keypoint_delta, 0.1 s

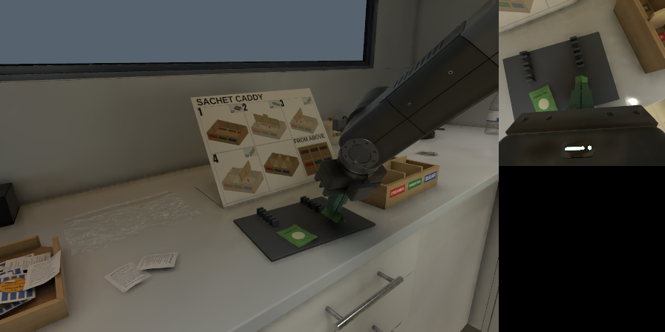R 161 257 534, -13 87 48, 97 0 26, 1. Base. Camera 1203, -1 29 96, 100 5 0

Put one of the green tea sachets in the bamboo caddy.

R506478505504500500495500498
